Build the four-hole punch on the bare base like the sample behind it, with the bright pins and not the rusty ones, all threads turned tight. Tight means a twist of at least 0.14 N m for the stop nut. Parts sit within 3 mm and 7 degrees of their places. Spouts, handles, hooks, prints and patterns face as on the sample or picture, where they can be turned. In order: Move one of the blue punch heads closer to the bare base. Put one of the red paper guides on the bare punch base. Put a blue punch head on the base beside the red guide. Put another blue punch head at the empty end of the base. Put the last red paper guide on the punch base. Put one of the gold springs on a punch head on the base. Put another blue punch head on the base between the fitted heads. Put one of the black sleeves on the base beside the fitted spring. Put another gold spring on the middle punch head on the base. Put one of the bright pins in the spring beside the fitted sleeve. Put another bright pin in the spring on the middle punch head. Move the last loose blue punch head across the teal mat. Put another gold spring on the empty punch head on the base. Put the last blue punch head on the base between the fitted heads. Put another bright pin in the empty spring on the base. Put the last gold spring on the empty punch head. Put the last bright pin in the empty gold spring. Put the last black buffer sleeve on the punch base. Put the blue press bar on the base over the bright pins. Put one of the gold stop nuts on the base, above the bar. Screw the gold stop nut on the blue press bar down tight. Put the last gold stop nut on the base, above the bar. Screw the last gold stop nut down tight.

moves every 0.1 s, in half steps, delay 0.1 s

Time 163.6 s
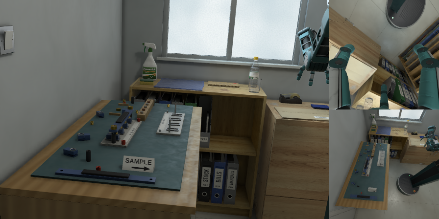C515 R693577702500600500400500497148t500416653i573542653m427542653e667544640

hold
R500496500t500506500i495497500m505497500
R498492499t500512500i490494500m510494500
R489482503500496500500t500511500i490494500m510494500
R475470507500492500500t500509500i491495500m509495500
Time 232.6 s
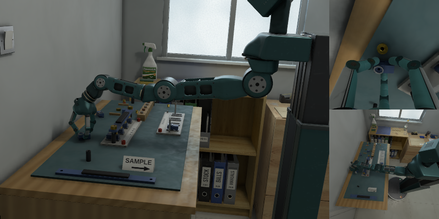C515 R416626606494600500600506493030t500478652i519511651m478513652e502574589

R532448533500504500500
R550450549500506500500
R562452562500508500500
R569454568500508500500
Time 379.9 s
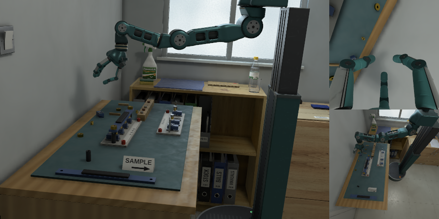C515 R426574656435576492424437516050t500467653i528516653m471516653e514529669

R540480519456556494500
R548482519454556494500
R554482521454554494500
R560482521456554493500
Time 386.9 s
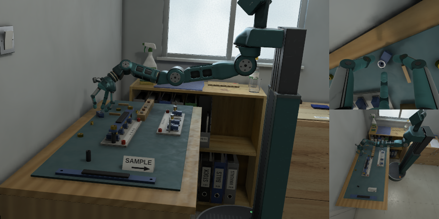C515 R422621690475596487585528545050t500467653i528516653m471516653e516578694

R503530499
R500532500
R502526501
R500514500
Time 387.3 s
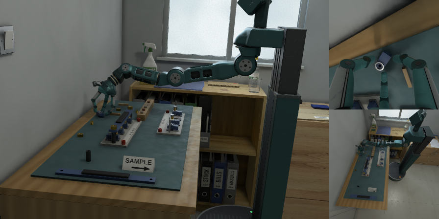C515 R422628690476596487584528547050t500467653i528516653m471516653e516579694

hold
hold
hold
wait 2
Ri501500500
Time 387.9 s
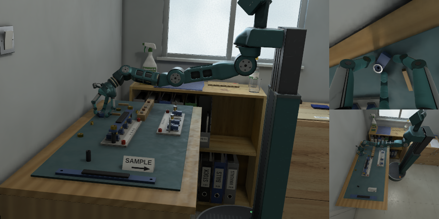C515 R422629690476596487584528547049t500467653i528516653m471516653e516578694

R498502499m499500500
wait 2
Rt500503500i498499500m502499500
Rt500505500i496497500m504498500
Rt500505500
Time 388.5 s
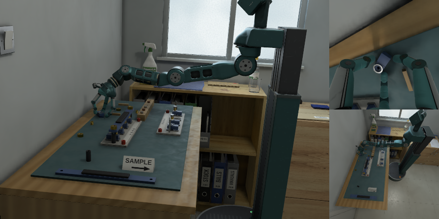C515 R422629690476596487584528547049t500468653i528516653m471517652e516578694

Rt500505500i495497500m504497500
Rt500505500i495497500m504498500
Rt500503500i495497500m504498500
R499500502t500499500i495497500m501500500
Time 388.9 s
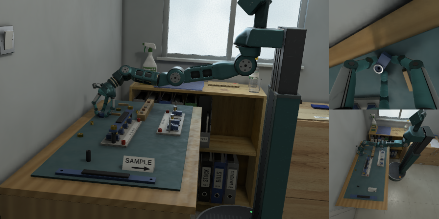C515 R422629689476596487584528547037t500474653i523513653m476514653e516578694

Rt500503499i498499499m502499499
Rt500507498i495497498m506497498
Rt500510497i495497497m507496497
R500498500
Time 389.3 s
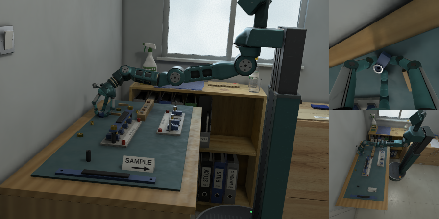C515 R422629690476596487584528547034t500474653i520512652m478513652e516577694

R500496500t500508497
R501490498501498498500m505496498
R502474494t500505498i499499500m503497499
R507460485t500506498i499498500m503497499
